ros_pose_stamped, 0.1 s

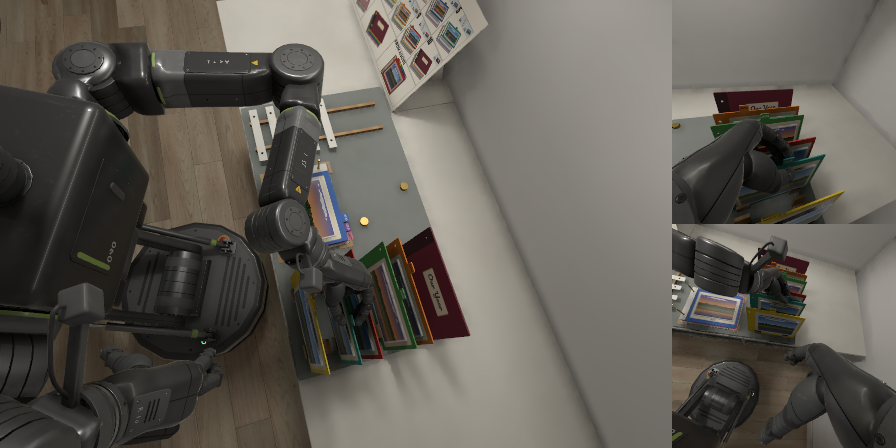R 251 -190 1104, -43 22 -88, 90 -1 -44, 96, tips 15 -12 123, 23 106 124, 6 106 125, -10 40 66, -22 39 60. L 504 -110 975, 14 -66 -74, -93 -34 13, 10, tips 15 -34 125, 24 -59 126, 6 -59 125, -10 -40 66, -21 -39 60. Base. Camera 426 -155 1592, 6 33 -94, 99 8 9
right_pose: {position: {x: 0.2515, y: -0.1903, z: 1.1038}, orientation: {x: -0.707, y: -0.662, z: 0.082, w: 0.233}}
right_gripper: {position: 0.0960}
right_thumb: {thumb_x: 0.0151, thumb_y: -0.0123, thumb_z: 0.1230}
right_index: {index_x: 0.0233, index_y: 0.1056, index_z: 0.1243}
right_middle: {middle_x: 0.0059, middle_y: 0.1063, middle_z: 0.1253}
right_ring: {ring_x: -0.0098, ring_y: 0.0404, ring_z: 0.0660}
right_little: {little_x: -0.0215, little_y: 0.0386, little_z: 0.0601}
left_pose: {position: {x: 0.5038, y: -0.1099, z: 0.9745}, orientation: {x: 0.776, y: -0.516, z: 0.259, w: 0.254}}
left_gripper: {position: 0.0101}
left_thumb: {thumb_x: 0.0151, thumb_y: -0.0341, thumb_z: 0.1247}
left_index: {index_x: 0.0239, index_y: -0.0592, index_z: 0.1255}
left_middle: {middle_x: 0.0064, middle_y: -0.0591, middle_z: 0.1254}
left_ring: {ring_x: -0.0099, ring_y: -0.0400, ring_z: 0.0664}
left_little: {little_x: -0.0208, little_y: -0.0390, little_z: 0.0597}
base: {forward: 0.0000, left: 0.0000, turn_left: 0.000}

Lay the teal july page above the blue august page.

right_pose: {position: {x: 0.2514, y: -0.1901, z: 1.1038}, orientation: {x: -0.707, y: -0.662, z: 0.082, w: 0.233}}
right_thumb: {thumb_x: 0.0149, thumb_y: -0.0120, thumb_z: 0.1231}
right_middle: {middle_x: 0.0054, middle_y: 0.1063, middle_z: 0.1253}
right_ring: {ring_x: -0.0099, ring_y: 0.0404, ring_z: 0.0665}
right_little: {little_x: -0.0209, little_y: 0.0384, little_z: 0.0604}
left_pose: {position: {x: 0.5058, y: -0.1089, z: 0.9743}, orientation: {x: 0.776, y: -0.516, z: 0.259, w: 0.254}}
left_gripper: {position: 0.0003}
left_thumb: {thumb_x: 0.0151, thumb_y: -0.0399, thumb_z: 0.1247}
left_index: {index_x: 0.0239, index_y: -0.0537, index_z: 0.1255}
left_middle: {middle_x: 0.0064, middle_y: -0.0540, middle_z: 0.1254}
left_ring: {ring_x: -0.0099, ring_y: -0.0400, ring_z: 0.0667}
left_little: {little_x: -0.0209, little_y: -0.0390, little_z: 0.0591}
